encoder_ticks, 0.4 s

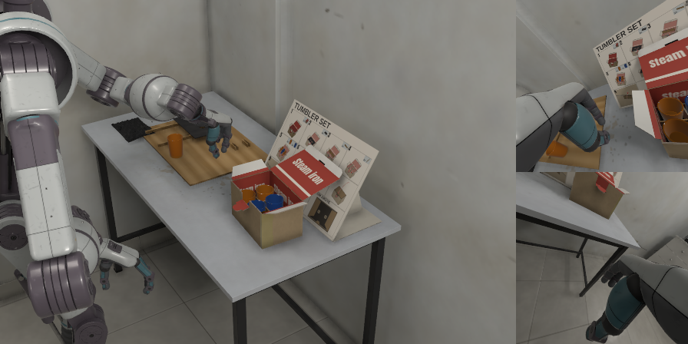R joints 3 53 -76 129 -31 -87 112, 171 -190 685, 0 1 -100, 91 -42 0, 97, tips 22 -1 153, 30 117 154, 6 117 154. L joints 47 29 -65 119 5 -113 90, 555 58 907, 4 6 -100, -85 -52 -7, 5, tips 22 -40 153, 24 -76 155, 9 -54 93. Torso joints 555. Base. Camera -42 -1665 1926, 33 79 -52, 92 -40 -1
2085,2653,1179,3510,1694,1058,3318,97,22,-1,153,30,117,154,6,117,154,2588,2373,1305,3400,2103,767,3076,5,22,-40,153,24,-76,155,9,-54,93,555,0,0,2048

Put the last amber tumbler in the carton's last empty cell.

2085,2652,1179,3510,1693,1057,3318,98,22,-1,153,30,116,155,6,117,154,2528,2493,1316,3463,2061,784,3133,5,22,-41,153,24,-76,155,9,-54,93,555,0,0,2048
